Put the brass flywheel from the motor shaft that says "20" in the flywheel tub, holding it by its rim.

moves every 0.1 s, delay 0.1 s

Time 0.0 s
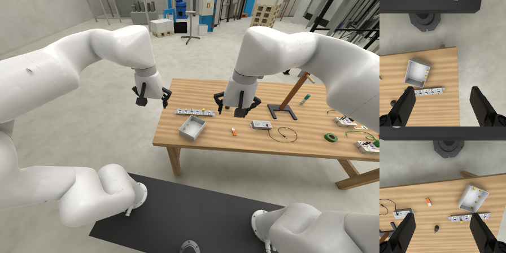C550 R542593345500600500402500520089e589548251 L458596362500600500402500520089e402552274

hold
L504503504
L510507509
L518513517
L525517524
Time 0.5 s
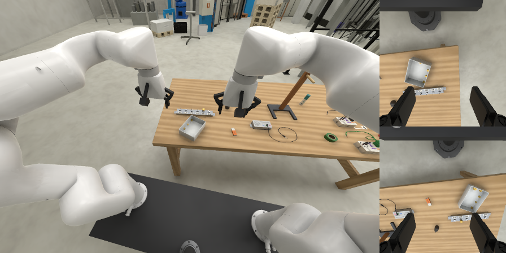C550 R542593345500600500402500520089e589548251 L462599367500600500402500520089e406550278

L530522530
L532523531500500500494
L533523532
L533524532501500499488
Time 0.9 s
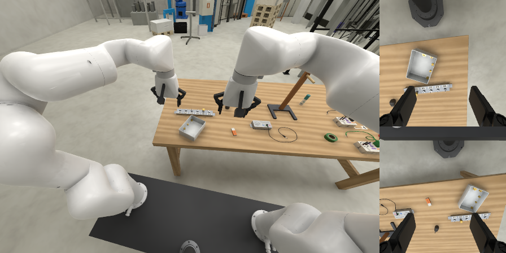C550 R542593345500600500402500520089e589548251 L476609380499600499402500520083e420548290

L532523532
L533523533501500500491
L534524533
L533524532501500499491
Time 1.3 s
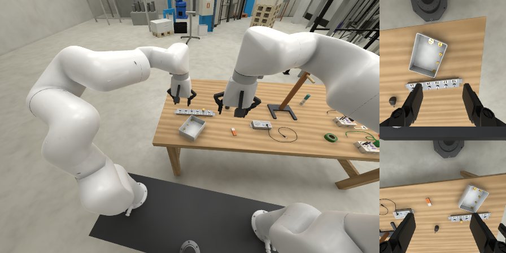C550 R542593345500600500402500520089e589548251 L491619394499600499402499520067e437550302

L532523532
L534524532500500499491
L533525531
L531525533501500500492
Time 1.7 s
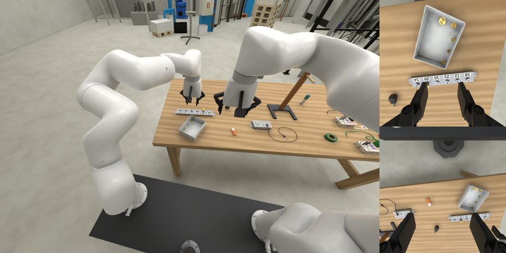C550 R542593345500600500402500520089e589548251 L505630408500600499402500520052e452559316

L532527531
L532528530501500499491
L529529529
L526530527
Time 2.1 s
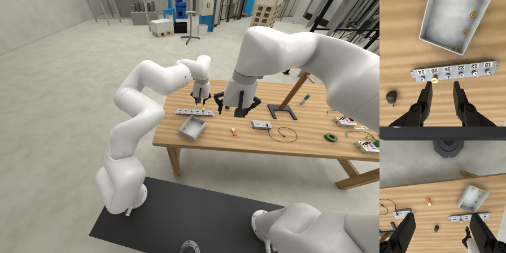C550 R542593345500600500402500520089e589548251 L519642421500600500402500520036e463575330

L520528520
L511522511
L505511506
hold
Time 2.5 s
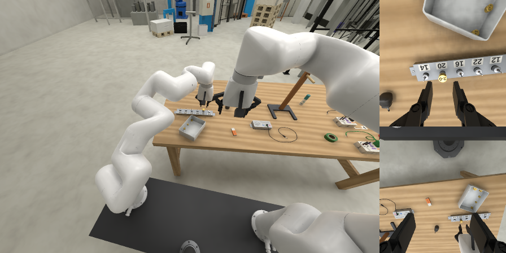C550 R542593345500600500402500520089e589548251 L525651426500600500402500520036e467586337

L501502500
hold
hold
L500503501
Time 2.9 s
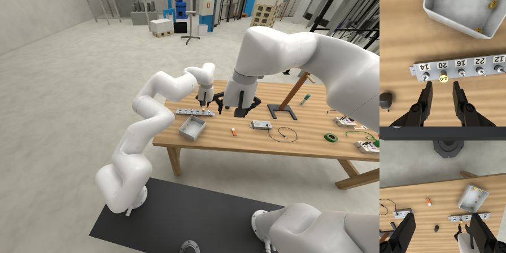C550 R542593345500600500402500520089e589548251 L525652427500600500402500520036e467586337

L499509503
L499517503
L499519502e505506501
L500516501
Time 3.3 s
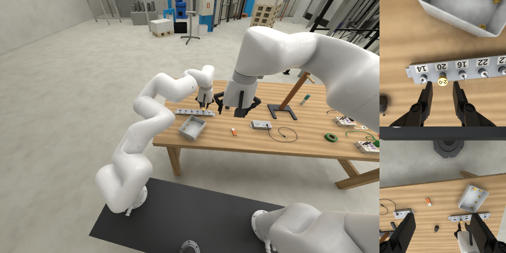C550 R542593345500600500402500520089e589548251 L524657427500600500402500520036e467587337

L500512501
L499509501
hold
hold
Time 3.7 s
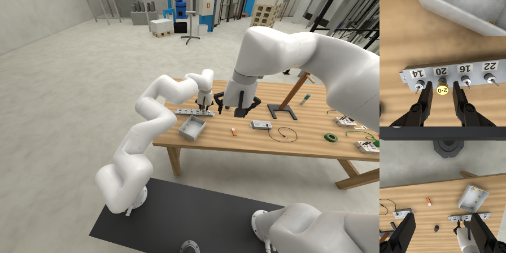C550 R542593345500600500402500520089e589548251 L525662428500600500402500520036e468589337

L500499500
L500501499500500500464
hold
hold
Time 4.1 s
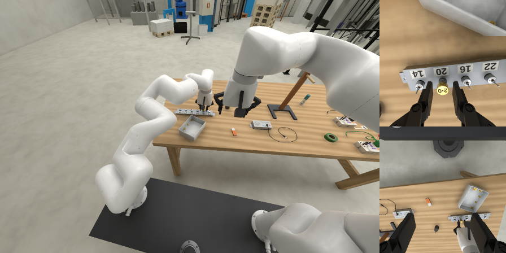C550 R542593345500600500402500520089e589548251 L525662428500600500402500520023e468588337

hold
L500500500
L500496500
L500491500
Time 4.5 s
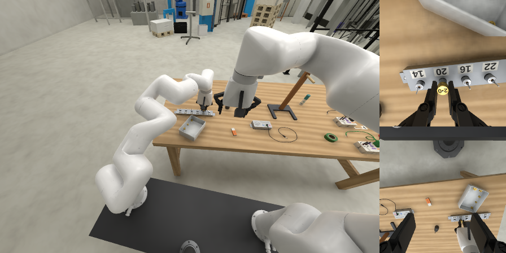C550 R542593345500600500402500520089e589548251 L524661428500600500402500520019e468588337

L500482499
L499474498
L493472488
L485475472
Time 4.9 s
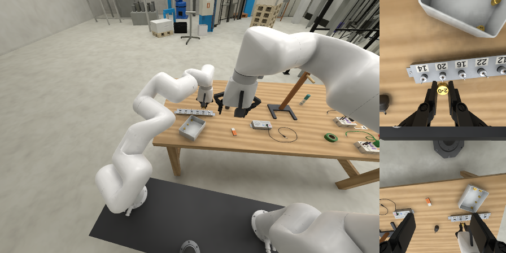C550 R542594345500600500402500520089e589548251 L523651425500600500402500520019e466583334

L480484459
L477492454
L474499452
L474501452e475468463
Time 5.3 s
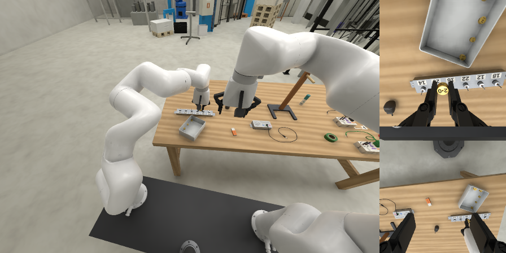C550 R542593345500600500402500520089e589548251 L513647407501600501402501520019e457562318

L477503453
L478507456
L482512466
L489514479
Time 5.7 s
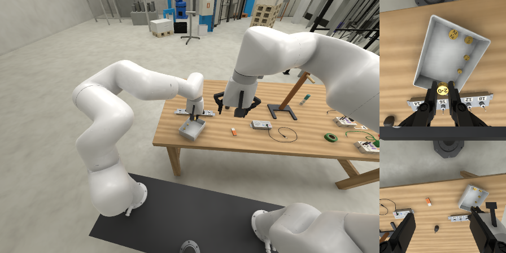C550 R542593345500600500402500520089e589548252 L504650389501600501402500520019e446553306

L496512490
hold
hold
hold
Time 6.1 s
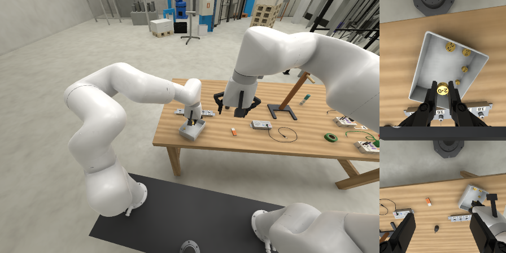C550 R542593345500600500402500520089e589548251 L503653386500600500402500520019e445553305

hold
L500507500
L500515500
L500524499
L500527500
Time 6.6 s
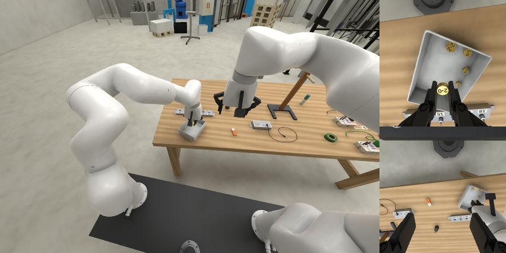C550 R542593345500600500402500520089e589548251 L503657386500600500402500520019e447554306

L500526500500500500500
L499522500
L500513501
L500509500
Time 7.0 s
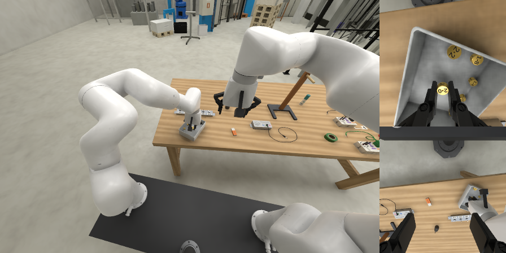C550 R542593345500600500402500520089e589548251 L503667386500600500402500520019e450556309

L500505500
hold
hold
hold
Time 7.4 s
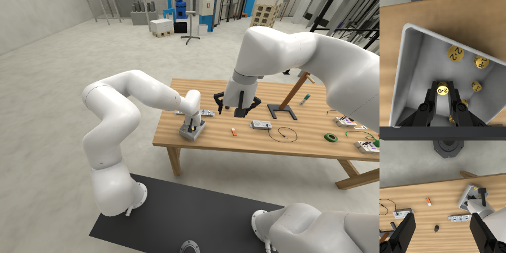C550 R542593345500600500402500520089e589548251 L503669386500600500402500520019e451556310

L500500499500500500515
hold
L500500500
hold
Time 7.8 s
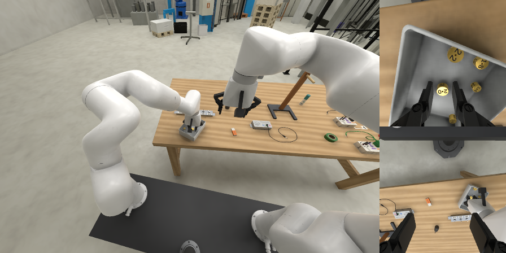C550 R542593345500600500402500520089e589548251 L503669386500600500402500520034e451556309

L500496500
L500488500
L501476501
L500467500
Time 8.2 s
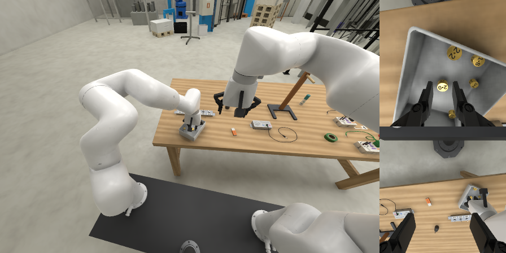C550 R542593345500600500402500520089e589548251 L503666386500600500402500520034e450555309

L500460500500500500527
L500458500
L500464500499500500540
L500474500499500500540
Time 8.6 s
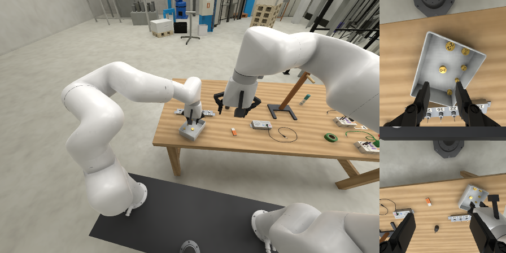C550 R542593345500600500402500520089e589548251 L503649386501600501402501520054e444552305

L500486500500500501526
L501493500500500501500
hold
hold
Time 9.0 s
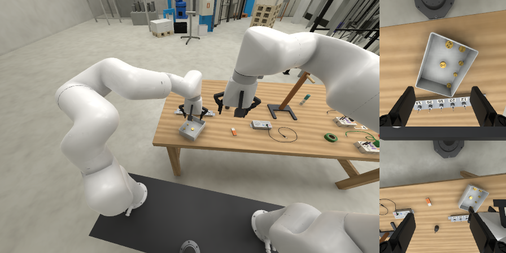C550 R542593345500600500402500520089e589548251 L503643386500600500402500520089e442551303

hold
hold
hold
hold
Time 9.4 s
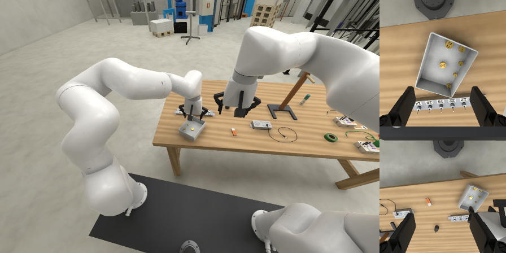C550 R542593345500600500402500520089e589548251 L503643386500600500402500520089e442551303

hold
hold
hold
hold
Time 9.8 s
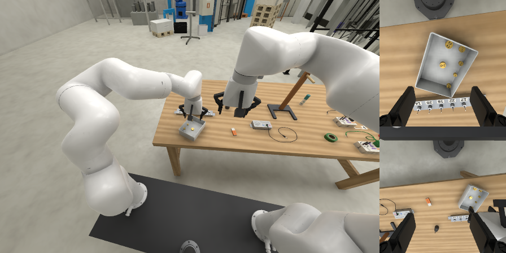C550 R542593345500600500402500520089e589548251 L503643386500600500402500520089e442551304

done
